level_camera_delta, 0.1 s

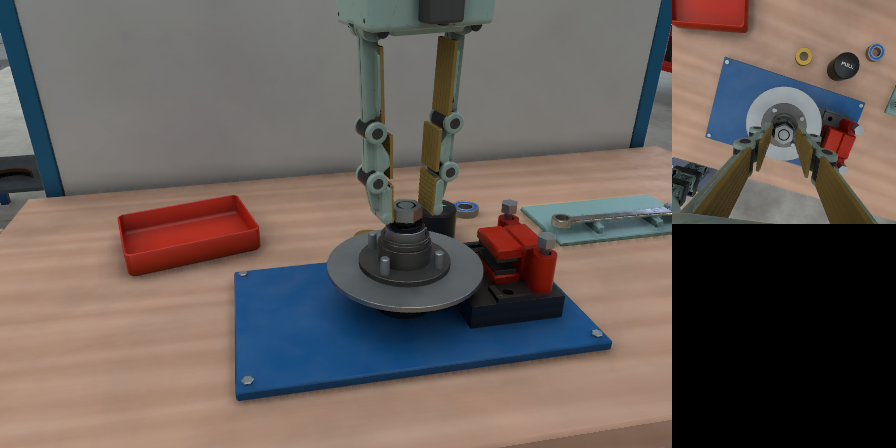R 67 224 525, 0 100 0, 94 0 33, 42. Camera 372, -1 44 90, 100 3 0

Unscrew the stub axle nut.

R500500500500500500460
